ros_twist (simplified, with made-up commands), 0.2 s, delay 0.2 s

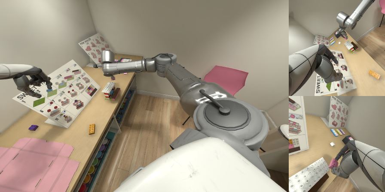R 805 -229 153, 0 1 -100, 92 -39 0, 14, tips 15 29 134, 18 70 135, 7 48 68, -11 47 60. L 617 120 341, 7 6 -100, -71 70 -1, 21, tips 14 -25 134, 17 -77 136, 7 -47 80, -11 -43 71. Base. Head -36 47. Camera 121 -47 632, 55 -40 -73, -59 -81 0

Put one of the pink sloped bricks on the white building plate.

right_twist: {linear: {x: -0.036, y: 0.059, z: -0.016}, angular: {x: -0.03, y: 0.02, z: -0.66}}
right_gripper: {position: 0.000}
right_thumb: {thumb_x: 0.000, thumb_y: 0.000, thumb_z: 0.000}
right_index: {index_x: 0.000, index_y: 0.000, index_z: 0.000}
right_middle: {middle_x: 0.000, middle_y: 0.000, middle_z: 0.000}
right_ring: {ring_x: 0.000, ring_y: 0.000, ring_z: 0.000}
left_twist: {linear: {x: 0.000, y: 0.000, z: 0.000}, angular: {x: 0.00, y: 0.00, z: 0.00}}
left_gripper: {position: 0.021}
left_thumb: {thumb_x: 0.000, thumb_y: 0.000, thumb_z: 0.000}
left_index: {index_x: 0.000, index_y: 0.000, index_z: 0.000}
left_middle: {middle_x: 0.000, middle_y: 0.000, middle_z: 0.000}
left_ring: {ring_x: 0.000, ring_y: 0.000, ring_z: 0.000}
cmd_vel: {linear: {x: 0.000, y: 0.000}, angular: {z: 0.00}}
head: {pan: 0.00, tilt: 0.00}
